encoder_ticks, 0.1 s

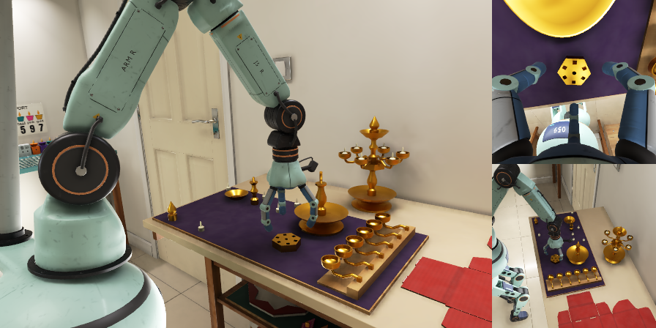R joints 26 19 121 8 32 105, 349 -181 80, 0 0 -100, -74 -68 -1, 96, tips 0 -55 147, 48 28 147, -49 28 147. Torso joints 245. Base. Camera -299 -571 418, 76 60 -25, 60 -79 -6
2346,2264,3419,2141,2416,3238,96,0,-55,147,48,28,147,-49,28,147,245,0,0,2048

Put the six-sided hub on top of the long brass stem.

2343,2290,3435,2142,2378,3265,96,0,-56,147,49,28,147,-49,28,147,245,0,0,2048
